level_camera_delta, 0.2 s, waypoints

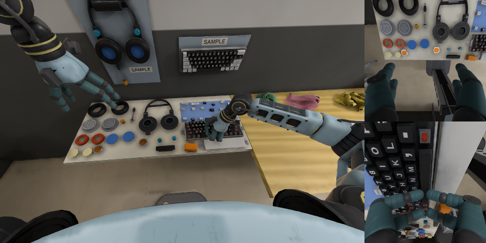R 128 521 291, -35 93 -3, 8 0 -100, 3, tips 19 -10 109, 19 9 109, -19 9 109, -19 -9 109. L -265 257 251, 0 100 0, 100 0 8, 112, tips 19 66 131, 19 -66 131, -19 -66 131, -19 66 131. Camera 559, 0 82 57, 100 0 0

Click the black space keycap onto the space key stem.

R500500500500500500497t500504499i500496499m500496500r500504500 L500500500
